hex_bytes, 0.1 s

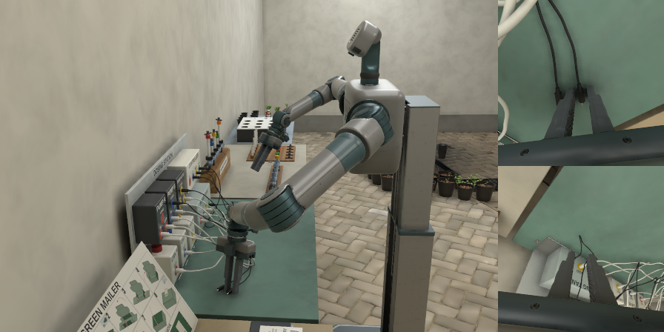R 10 692 2081, -50 82 -28, 49 0 -87, 22. L -84 873 1362, -14 97 -21, 82 0 -57, 22. Base. Camera 887, -1 31 95, 100 3 0

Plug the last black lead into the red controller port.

800800800800800800D44800800800800800800FFF800800800
